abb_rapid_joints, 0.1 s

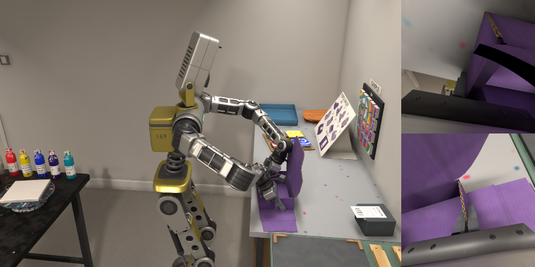R joints 76 44 -111 115 28 -67 97, 460 -178 18, 57 -5 -82, -8 -100 1, 3. L joints 80 12 -107 69 110 -83 53, 399 42 21, -44 0 -90, -1 -100 1, 12. Torso joints 437. Base. Camera 221 -1530 961, -8 91 -40, 100 7 -3
T_ROB_R: MoveAbsJ [75.9,44.4,-111.4,114.7,28.1,-67.2,97.2], vmax, fine, tool0;
T_ROB_R: g_MoveTo 2.8;
T_ROB_L: MoveAbsJ [79.7,11.6,-107.1,69.0,109.8,-83.3,52.9], vmax, fine, tool0;
T_ROB_L: g_MoveTo 11.9;
Set_torso [437.4];
Set_base [0.0,0.0,0.0];

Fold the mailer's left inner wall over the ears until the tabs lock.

T_ROB_R: MoveAbsJ [74.8,40.5,-110.8,113.1,28.3,-69.9,98.5], vmax, fine, tool0;
T_ROB_R: g_MoveTo 0.0;
T_ROB_L: MoveAbsJ [78.0,12.4,-107.3,66.5,110.9,-85.5,49.3], vmax, fine, tool0;
Set_torso [436.1];
